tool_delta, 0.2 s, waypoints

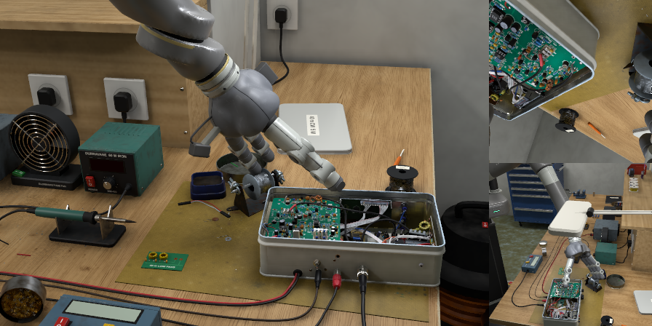R 61 429 854, 57 81 16, -48 17 86, 152, tips 0 -93 176, 30 93 177, 0 90 178, -30 90 178. Camera 533, -1 45 90, 100 3 0

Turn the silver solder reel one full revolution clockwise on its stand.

R499485504500501499500t500500500i500497501m500500500r500500500
